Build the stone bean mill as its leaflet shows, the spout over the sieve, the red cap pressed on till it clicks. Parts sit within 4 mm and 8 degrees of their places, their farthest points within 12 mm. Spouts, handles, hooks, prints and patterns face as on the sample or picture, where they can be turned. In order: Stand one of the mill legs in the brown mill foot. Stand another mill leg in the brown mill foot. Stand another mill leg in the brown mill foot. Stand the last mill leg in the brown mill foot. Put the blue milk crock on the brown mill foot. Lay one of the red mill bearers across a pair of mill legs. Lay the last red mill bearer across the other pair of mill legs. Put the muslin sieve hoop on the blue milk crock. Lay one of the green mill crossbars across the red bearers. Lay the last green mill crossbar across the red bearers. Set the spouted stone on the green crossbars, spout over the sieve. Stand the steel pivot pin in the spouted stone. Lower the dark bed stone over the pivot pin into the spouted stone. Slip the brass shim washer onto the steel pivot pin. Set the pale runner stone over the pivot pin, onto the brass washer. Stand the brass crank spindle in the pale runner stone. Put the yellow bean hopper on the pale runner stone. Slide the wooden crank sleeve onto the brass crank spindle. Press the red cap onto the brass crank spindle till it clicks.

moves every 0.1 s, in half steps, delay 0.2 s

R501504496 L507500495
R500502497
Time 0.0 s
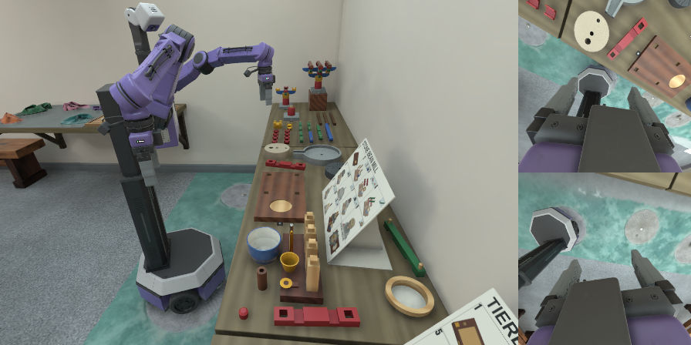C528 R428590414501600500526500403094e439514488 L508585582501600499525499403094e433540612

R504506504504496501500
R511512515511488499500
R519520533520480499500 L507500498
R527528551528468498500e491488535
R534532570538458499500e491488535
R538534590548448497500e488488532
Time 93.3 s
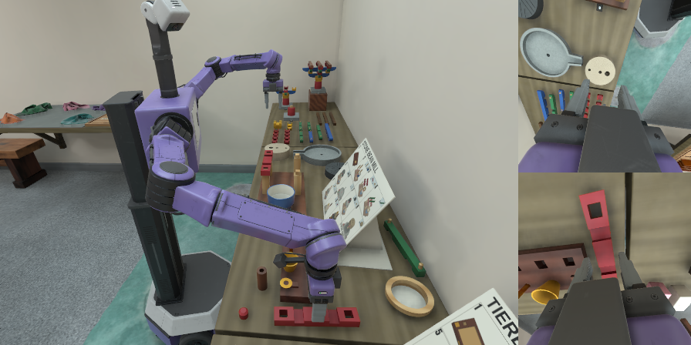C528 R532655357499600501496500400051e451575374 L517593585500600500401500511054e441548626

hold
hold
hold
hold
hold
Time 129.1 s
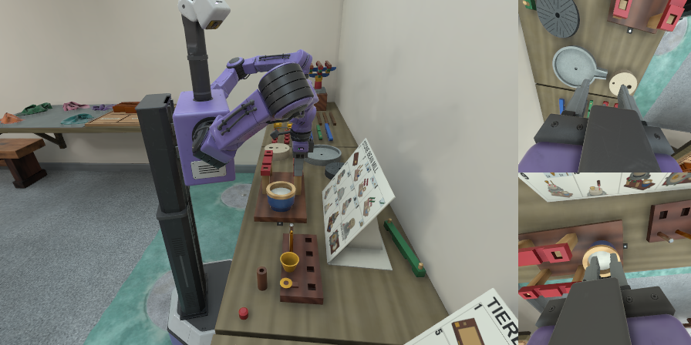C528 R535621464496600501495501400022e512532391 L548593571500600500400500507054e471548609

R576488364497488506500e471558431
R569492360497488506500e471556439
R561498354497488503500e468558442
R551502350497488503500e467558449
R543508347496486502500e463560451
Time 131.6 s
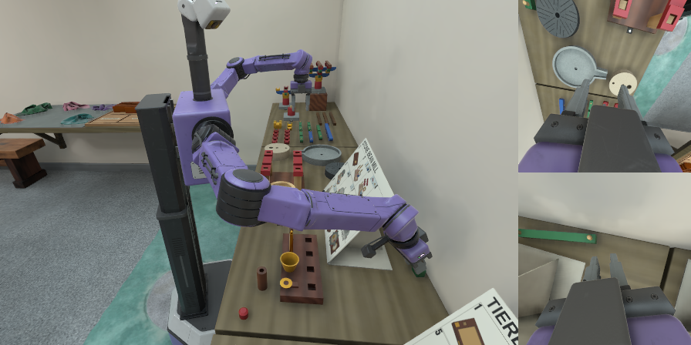C528 R601644378551584515527501404022e490573358 L548593571500600500400500507054e471548609

R521514513509500465500
R510510509506500476500
R505504507503500484500
hold
hold
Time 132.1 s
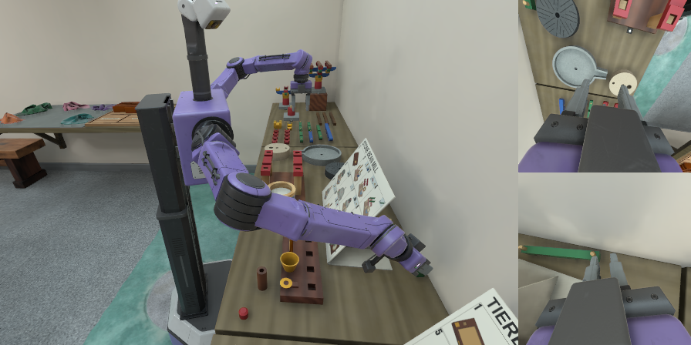C528 R607648380570568521528501404022e490575357 L548593571500600500400500507054e471548609

R495498503
hold
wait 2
R495500509
R498502520
R503508535e546474520
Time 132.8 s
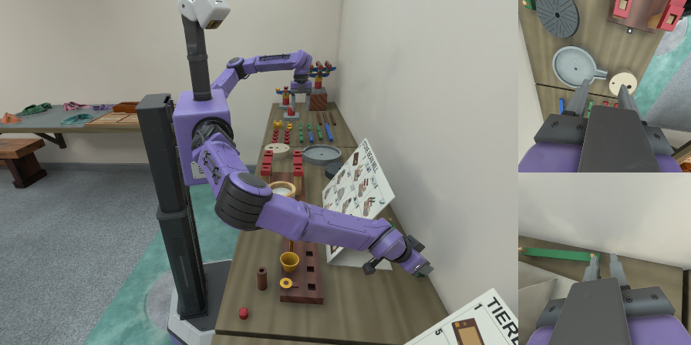C528 R608648381572566521528500404022e490575357 L548593571500600500400500507054e471548609

R508512548e563468529
R511518550e567464533
R511520545e573464538
R512522532
R508528521
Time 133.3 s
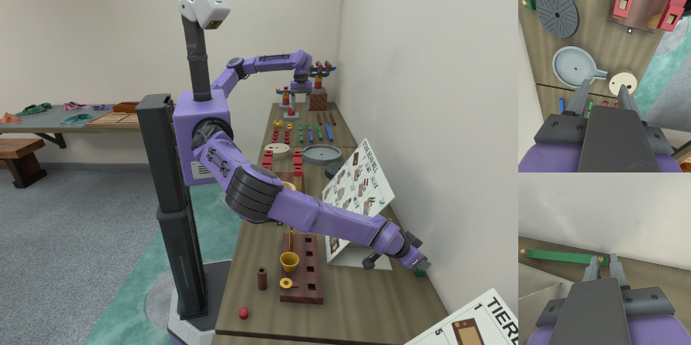C528 R610650387572566521527500404022e495572360 L548593571500600500400500507054e471548609

R506528514
R505526510
R503520508
hold
R496508504
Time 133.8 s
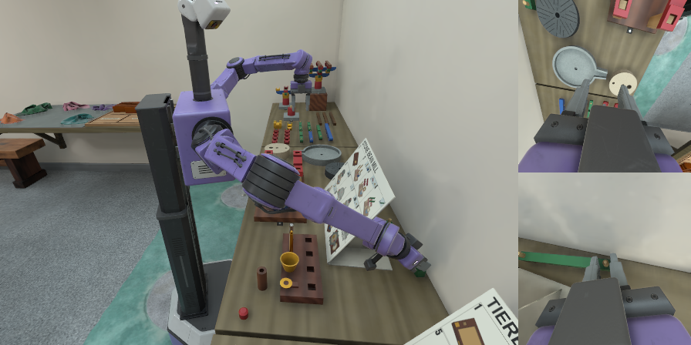C528 R613655390572566521528500404022e504569364 L548593571500600500400500507054e471548609

hold
hold
R493500505501500499478
hold
hold
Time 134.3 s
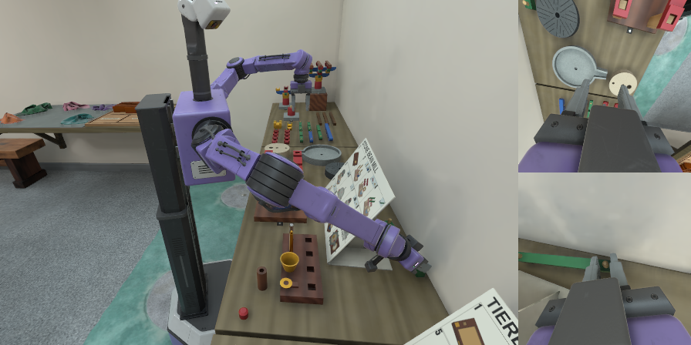C528 R613657390572566521528500404019e506569365 L548593571500600500400500507054e471548609

R492500506500500500500
hold
R487502502e524484519 Le515500492
R481500491500504500500e531464531
R472500472500508500500e539442540
R465500452499514499500e535438539
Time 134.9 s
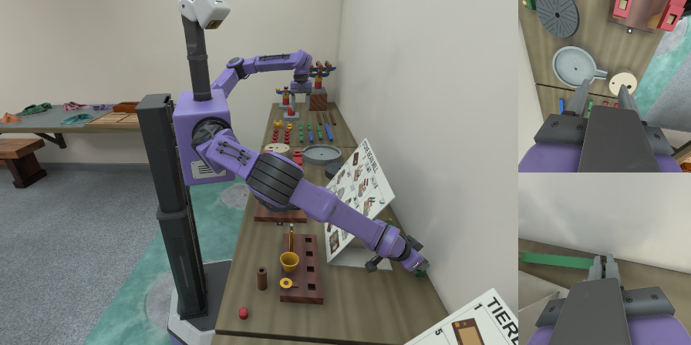C528 R613657390572566521528500404010e506569366 L548593571500600500400500507054e471548609

R460500437497518500500e523448531
R458500430497520500500e511466518
R458500430499520501500e502476510
R457500432500518500500
R455500433500518500500
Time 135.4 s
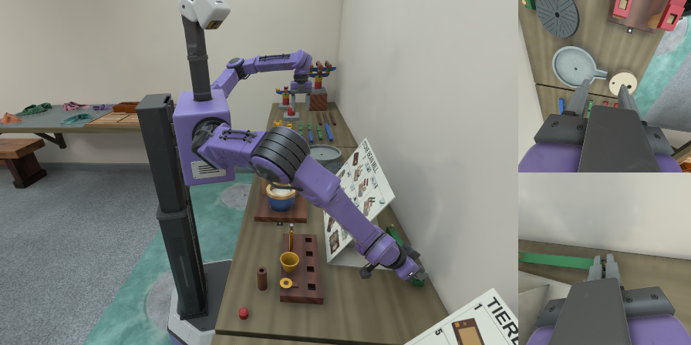C528 R608657381574566515519500402010e509558370 L548593571500600500400500507054e471548609

R455500433500518500500
R455500433500518500500
R455500433499518501500
R455500433499518501500
R455500433500518500500
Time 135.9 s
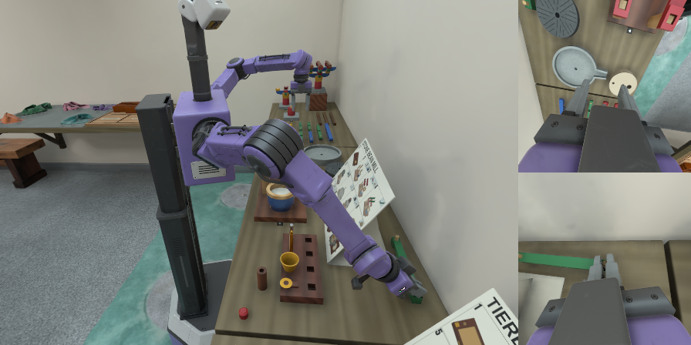C528 R600657368575565506508500400010e505554369 L548593571500600500400500507054e471548609

R457500434500518500500
R458500436500518500500
R463500443500516500500
R469500454500512500500
R477500469500508500500
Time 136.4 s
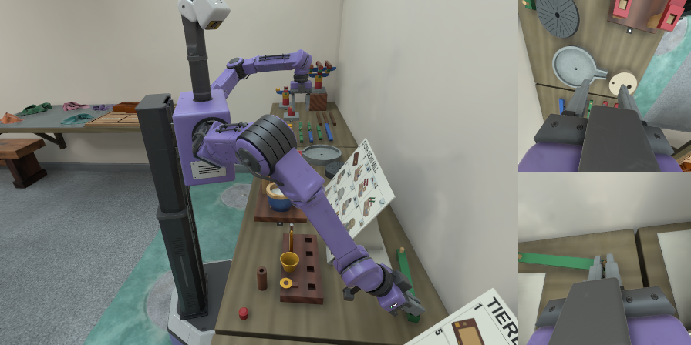C528 R592657355576565497496500400010e502551368 L548593571500600500400500507054e471548609

R485500481
R490500491
R493500496500502500500
hold
hold
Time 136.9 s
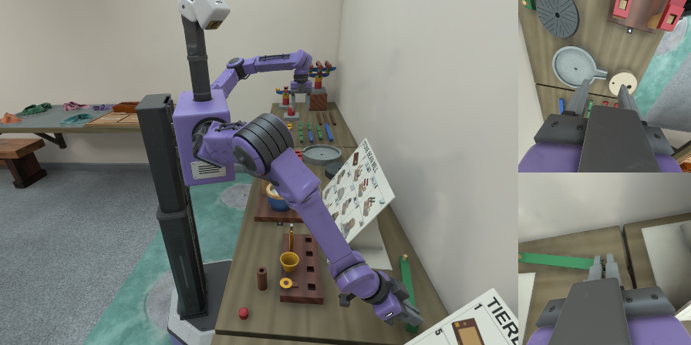C528 R589657350575566494492500400010e500551367 L548593571500600500400500507054e471548609

hold
hold
R497500500500500500515
hold
hold
hold
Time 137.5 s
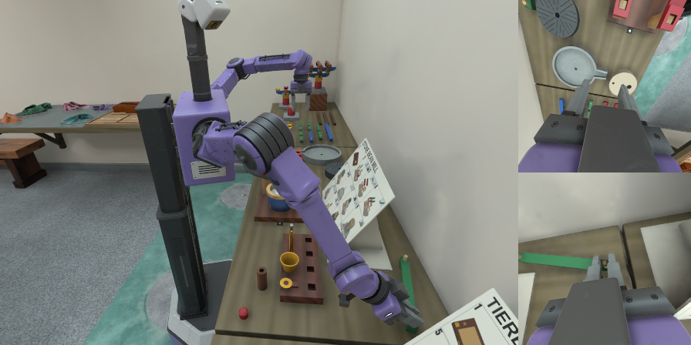C528 R589657350575566493491500400025e501550367 L548593571500600500400500507054e471548609

R496496502499498501500
R496490502496498502500
R497480503492494506500
R497470506486490509500
R499462510481486515500
R501460514476482518500
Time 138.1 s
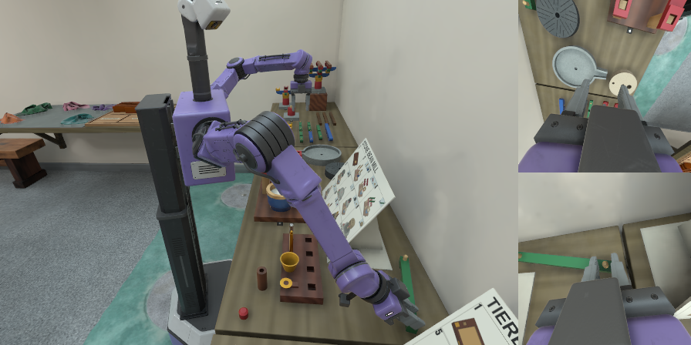C528 R589656350575566493492499400025e501549368 L548593571500600500400500507054e471548609

R502464518472478523513
R503470521470476524500
R504476522472474526500
R503480524473472527500
R504484525476472527500
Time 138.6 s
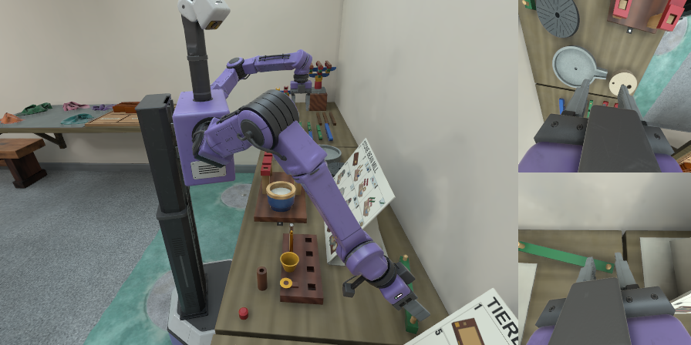C528 R590649352567574491505483401038e503541375 L548593571500600500400500507054e471548609

R504486525477470528500
R506490527477470528500
R504492528479468529500
R503494530480468531500
R503496532482466532500
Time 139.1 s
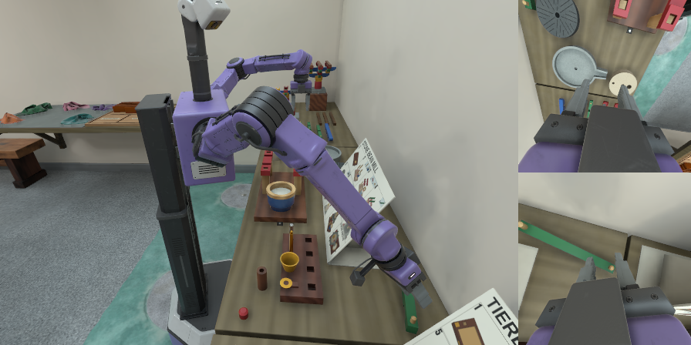C528 R591646357555583489527471408038e500541372 L548593571500600500400500507054e471548609

R503498532483466531500
R503500532485464532500
R503502532488462532500
R503506532490462532500
R503508532493460532500
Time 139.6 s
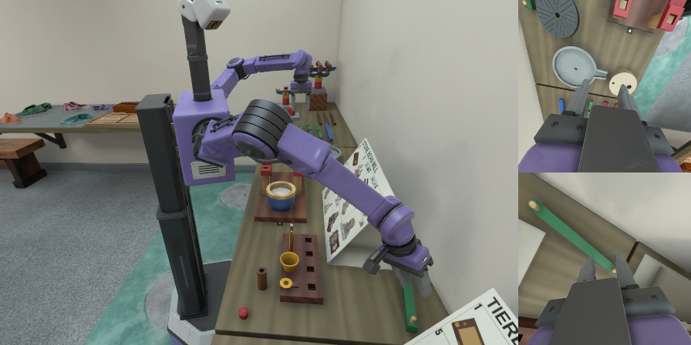C528 R593646362539591489552468421038e501545370 L548593571500600500400500507054e471548609

R505510531495460533500
R503512532498458533500
R505516534500458533500
R505518531503458530500
R504522528506460529500
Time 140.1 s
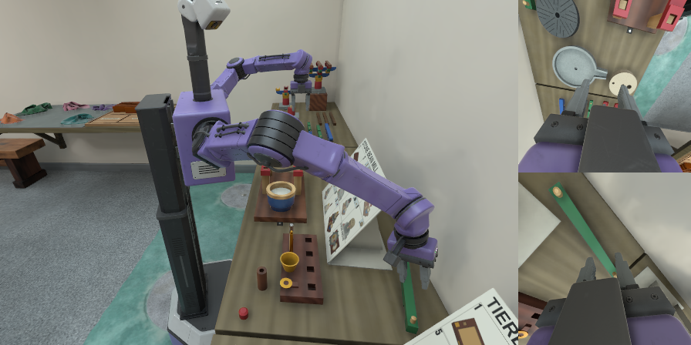C528 R595647368521597492576479439038e508551372 L548593571500600500400500507054e471548609

R501524523507464525500
R498522517507472519500
R496518510505480512500
R495510506503488508500
R496506504
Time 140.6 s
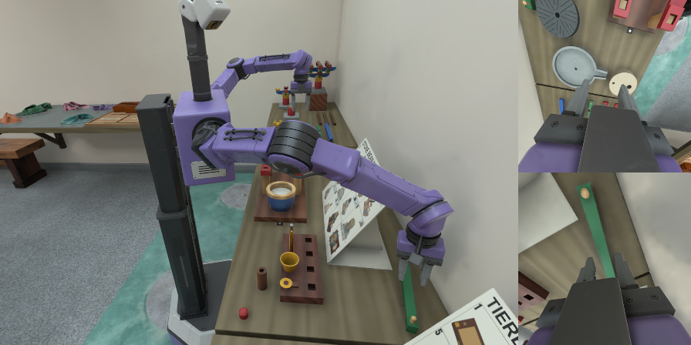C528 R596652373503600499592496461038e517558377 L548593571500600500400500507054e471548609

hold
R496500502
hold
hold
hold
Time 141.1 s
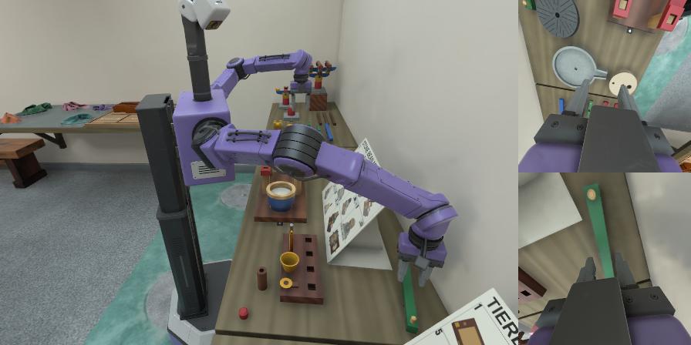C528 R596653374499600500594501466038e519560379 L548593571500600500400500507054e471548609

hold
R493498499
hold
hold
R494498500
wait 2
Re510518507
Re505530497
Re498542487
Re498546487
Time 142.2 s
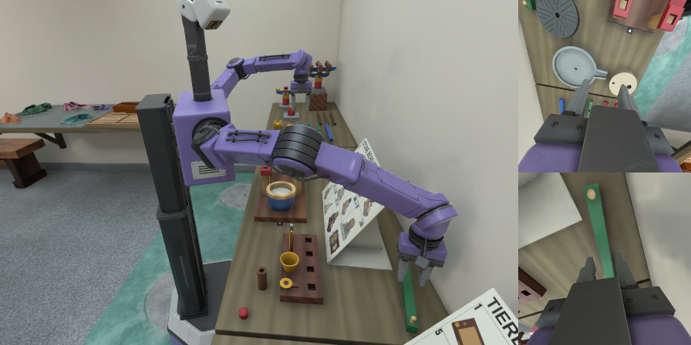C528 R596653374500600500594500466038e518560378 L548593571500600500400500507054e471548609

Re499550489
Re501546493
Re503550494
Re501550496
R496500502e506550500
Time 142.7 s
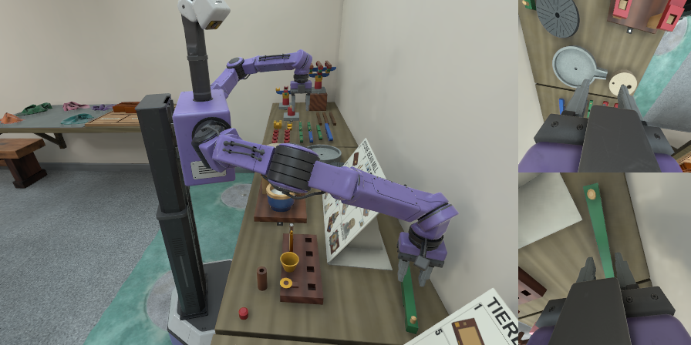C528 R596653374499600500594501466038e515567373 L548593571500600500400500507054e471548609

Re507540504
hold
hold
hold
hold
